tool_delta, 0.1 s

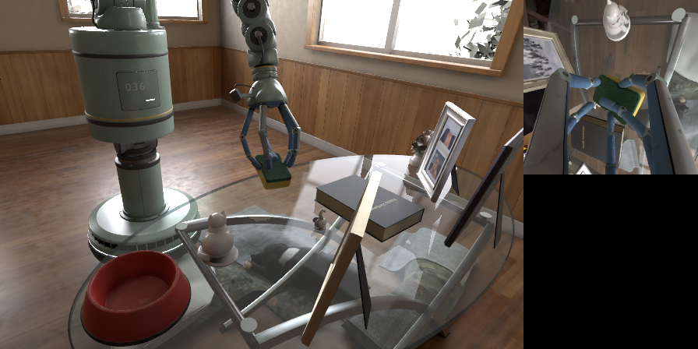R 40 324 723, 14 92 -36, 29 31 91, 48, tips 0 -41 192, 33 -11 192, -9 -12 175, -21 28 192, -39 -13 192. Camera 1013, 2 44 90, 100 -4 0

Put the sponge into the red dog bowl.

R522450501502501503498t500500500i497501499m500500501r501498500l500500500
